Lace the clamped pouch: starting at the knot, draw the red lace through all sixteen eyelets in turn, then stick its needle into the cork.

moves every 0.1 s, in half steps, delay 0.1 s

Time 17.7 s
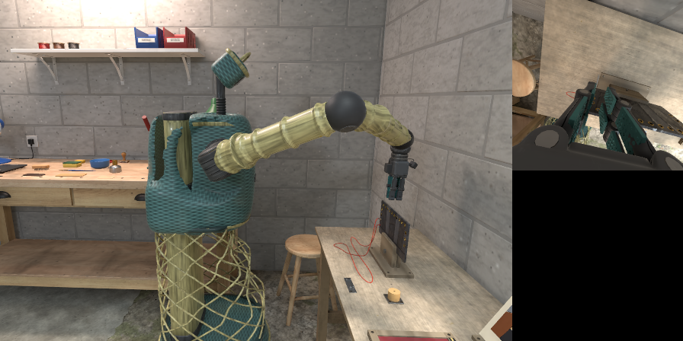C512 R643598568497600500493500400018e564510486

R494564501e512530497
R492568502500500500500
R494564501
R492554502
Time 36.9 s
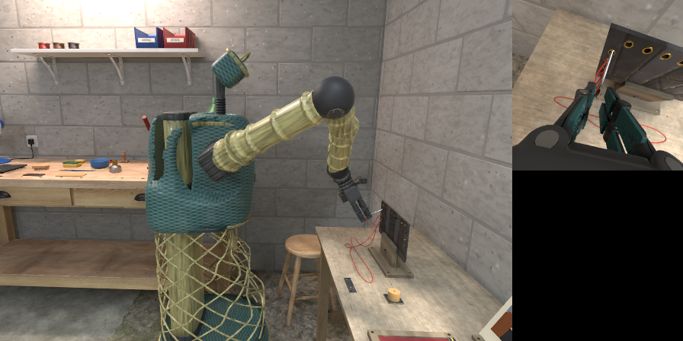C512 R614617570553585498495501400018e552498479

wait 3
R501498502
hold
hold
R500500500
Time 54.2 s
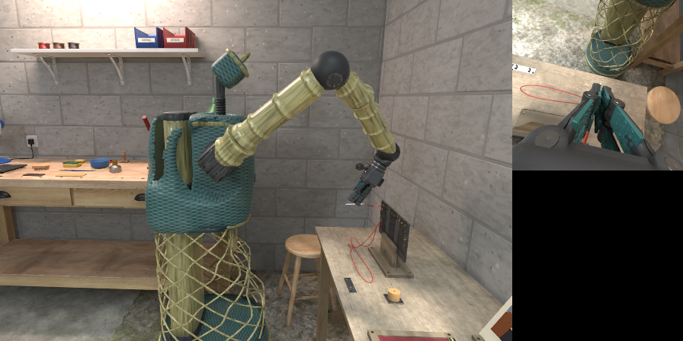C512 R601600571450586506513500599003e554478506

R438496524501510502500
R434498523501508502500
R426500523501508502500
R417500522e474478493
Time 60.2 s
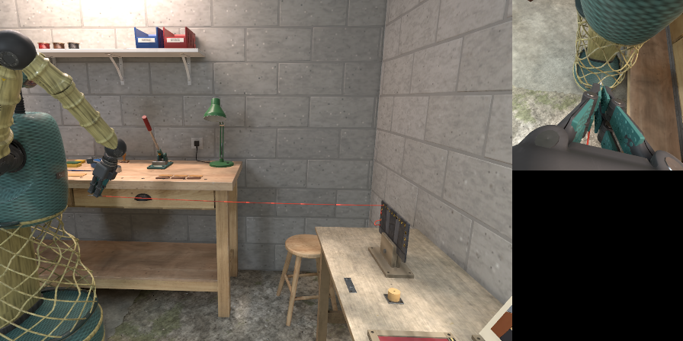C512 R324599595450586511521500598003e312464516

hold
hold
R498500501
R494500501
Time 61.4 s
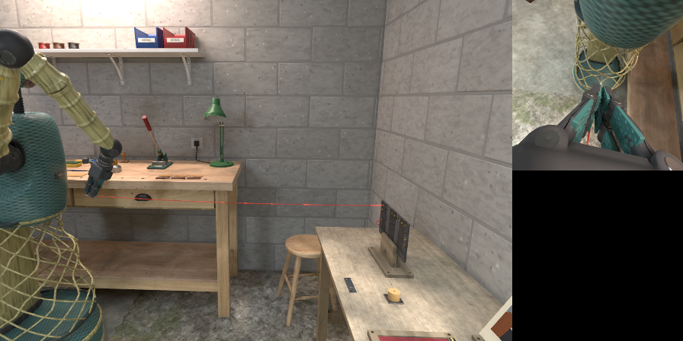C512 R319600595449586511521500598003e310462516

R487500502
R487498502
R487498502
R487500502
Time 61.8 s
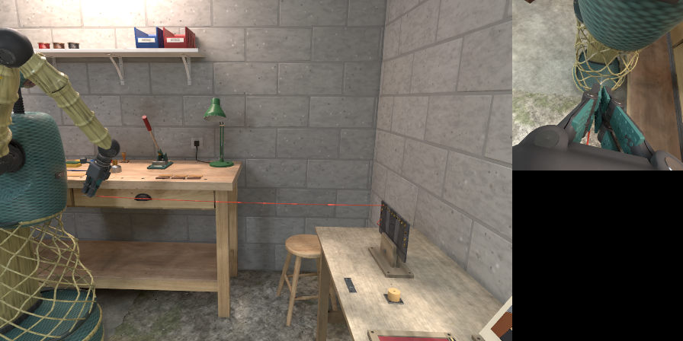C512 R316599595450586511521500598003e309461516

R489500501
R489500501
R501500502
R504500500
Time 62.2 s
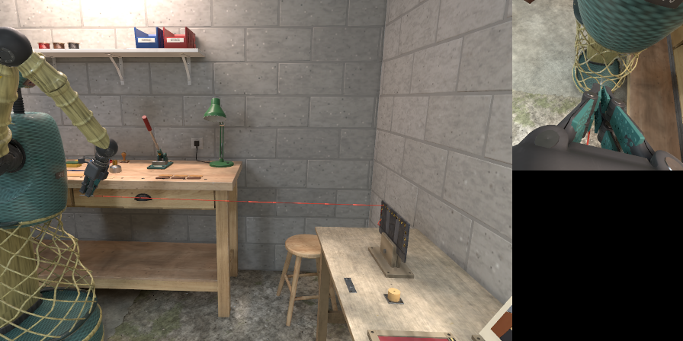C512 R315599595450586511521500598003e309461516

hold
hold
hold
hold
hold
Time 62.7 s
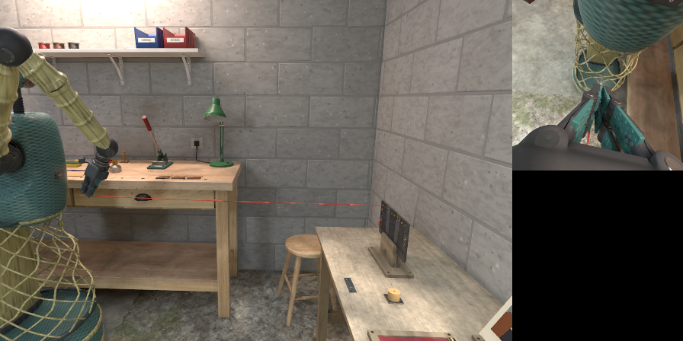C512 R315599595450586511521500598003e309461516

B504500497
B512500491
B521500484
B529499478
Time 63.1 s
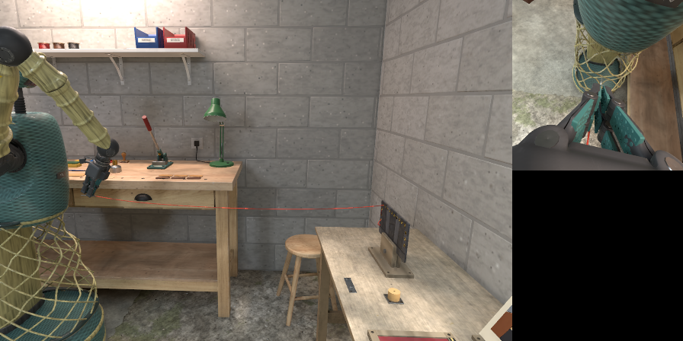C512 R319599593450586512523500597003e311461514

B536499472
B543499468
B550498462
B555498457
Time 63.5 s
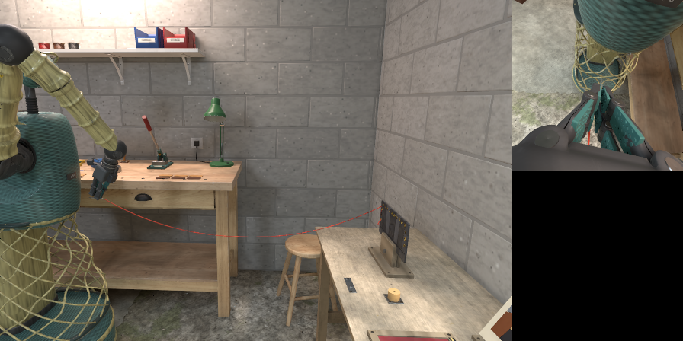C512 R335599581451586517533500594003e319461503

B560498456
B564497452
B567497449
R499500498 B569497450
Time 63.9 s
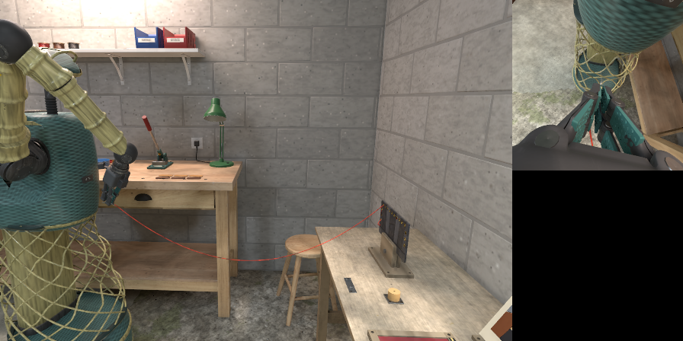C512 R356599562454586524547500588003e328461487

B569497448
B569497448
B567497450
B564497452
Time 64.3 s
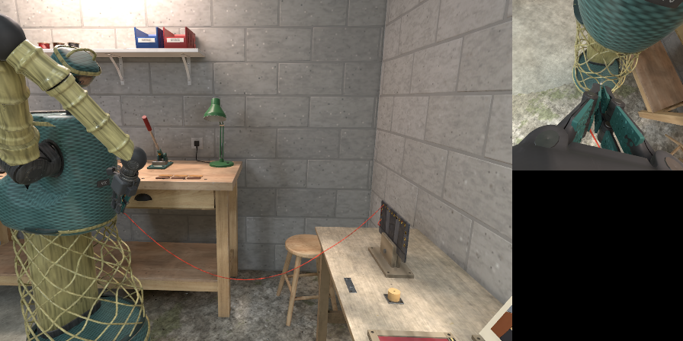C512 R375600537459586531560500580003e335461468

B560497455
B555497459
B550498463
B544498468
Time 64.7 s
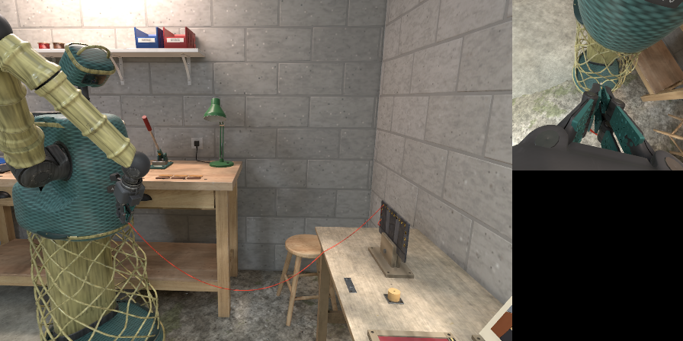C512 R387599515463586537570500571003e339461452

B537499473
B529499480
B521499485
B512499491
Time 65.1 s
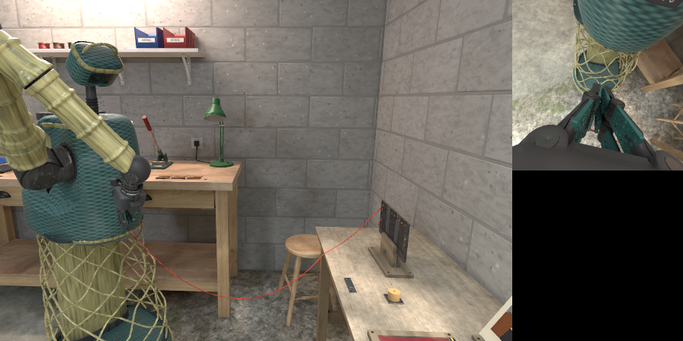C512 R392600502466585539575500566003e340461443

R501500502 B505499497
B506499503
B513499509
B521500517
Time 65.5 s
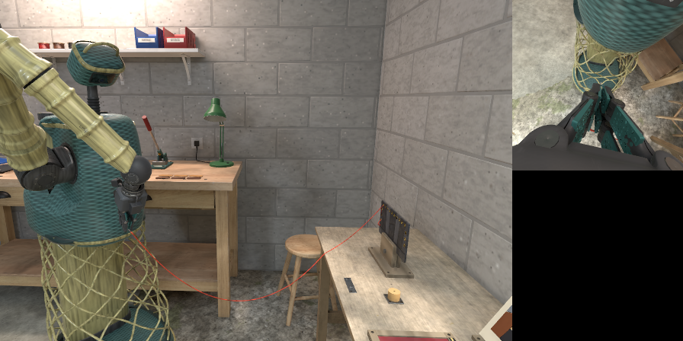C512 R396599500466586538575500567003e344461440

B529500525
R504500503 B537501530
B544501536
B550502539
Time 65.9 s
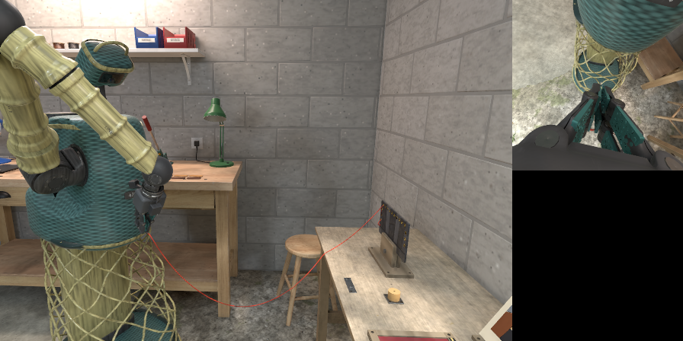C512 R415599496463586536569500572003e368461432

R502500499 B556502544
B562503547
B565503550
B568503550
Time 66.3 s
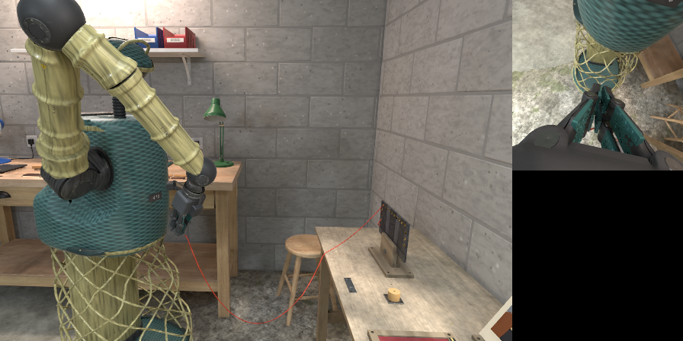C512 R447600493458586530558500581003e410461423

B569504552
B570504553
B569504550
B567503548
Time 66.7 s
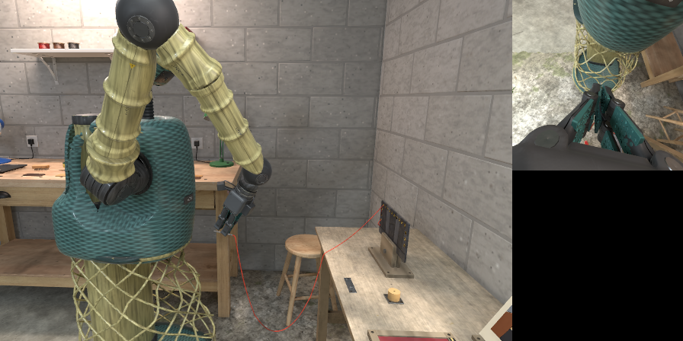C512 R484600494453585523544500590003e459461420

B565503546
B561503545
B556503541
B551502536
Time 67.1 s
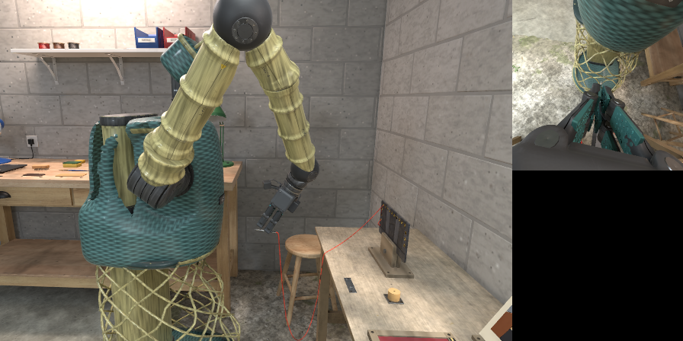C512 R517600501451585516531500595003e502461423

B544502530
B537502527
B530501521
B522501513
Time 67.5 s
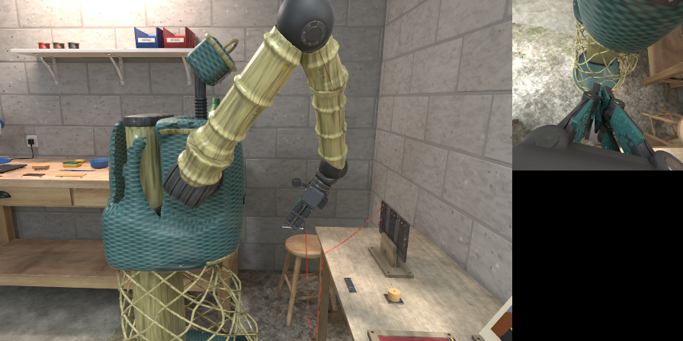C512 R536600507449585512523500597003e528461428

B513501509
hold
hold
R497498499
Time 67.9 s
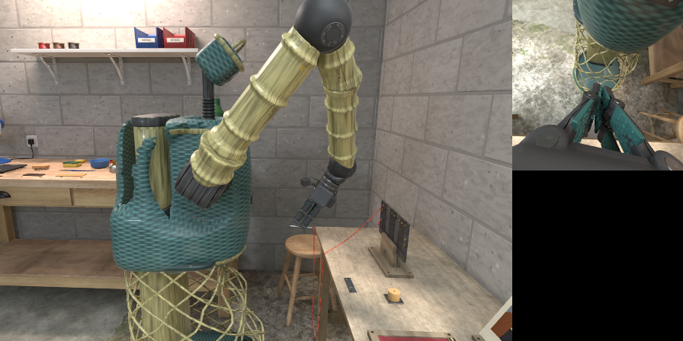C512 R539599508449586511522500598003e533461429

hold
hold
hold
B500500500
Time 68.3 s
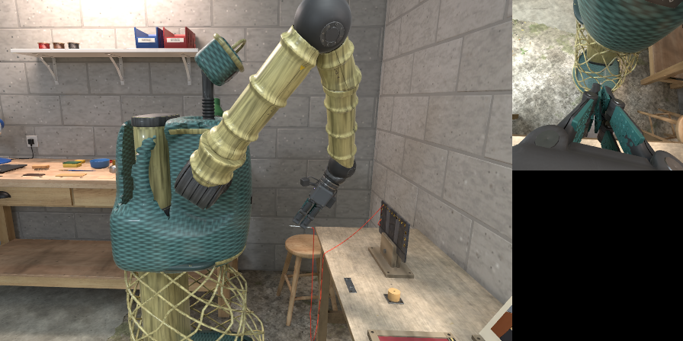C512 R539599507449586511522500598003e532461429

R504500507500496500500
R515500522500488500500
R528498544499476503500
R543496570499462503500
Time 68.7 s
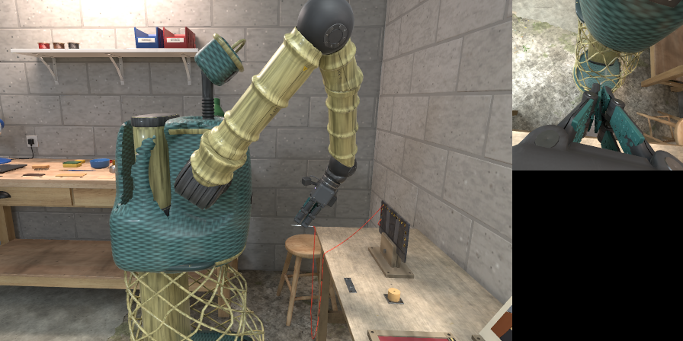C512 R543599512448585506512500599003e538462435

R556498588499454503500e576526601
R563498598499448503500e576534610
R565498602501446502500e569538618
R566498604501444502500e560538620
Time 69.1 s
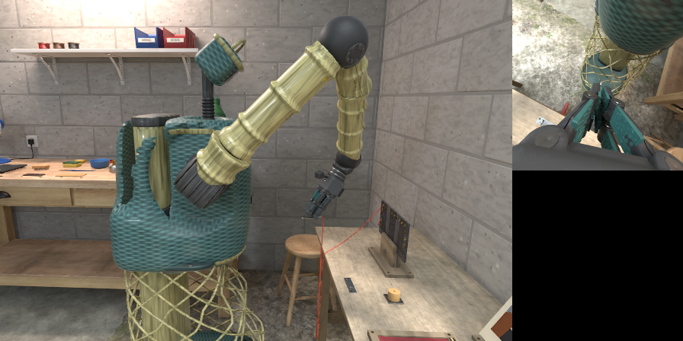C512 R556598533448584485473501596003e553469460

R565498602501442502500e552540619
R565498593499440503500e540542614
R568498576499434503500
R569498551498422501500
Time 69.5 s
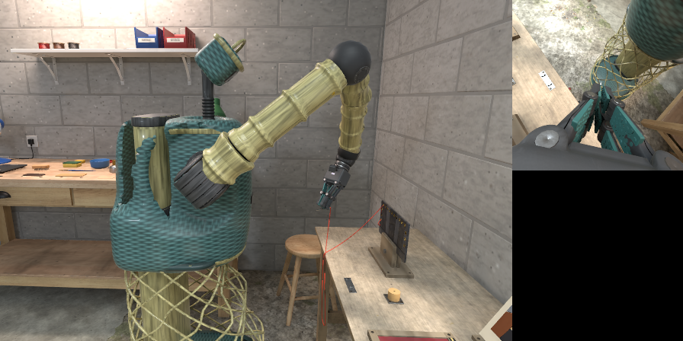C512 R571598553458583462433500574003e563478484

R569498528497410499500e508520572
R571498512497402499500e501510548
R572498503497398499500e494500529
R572496498496396497500e491490509
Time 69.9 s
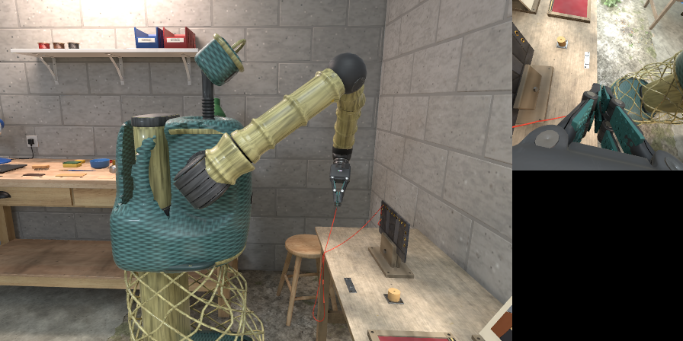C512 R587597558493581442401500511003e564481496

R571496499496396497500e491484491
R568500502499394498500e492484470
R563504502500394500500e495486449
R558510505503396501500e501490428
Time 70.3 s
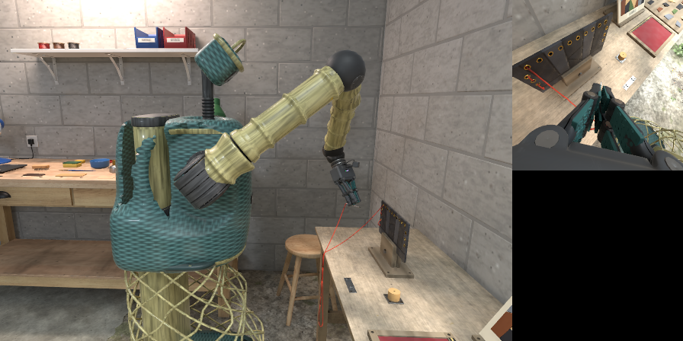C512 R602598559537580453422499437003e563479491

R552512506504400503500e504498413
R548514508504406503500e509508404
R545512505504420500500e509514409
R538506501504446500500e508514429
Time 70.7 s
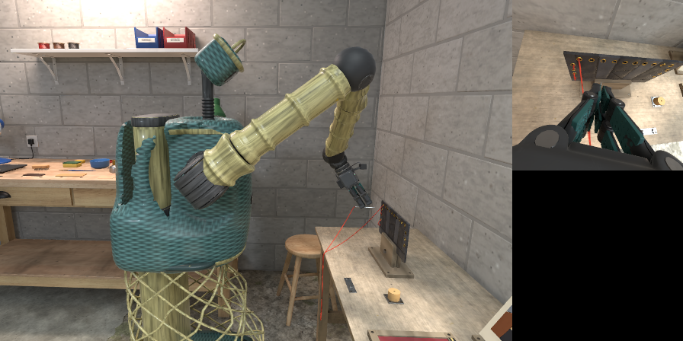C512 R613601561557581488480499402003e565481473

R530502499503468501500e507512454
R521500498e504506476
R513500498500496500500
R506500499
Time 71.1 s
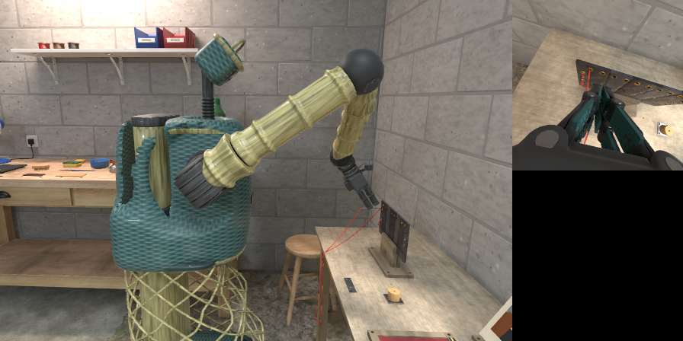C512 R618601561557582497494500400003e566482467

hold
hold
hold
hold
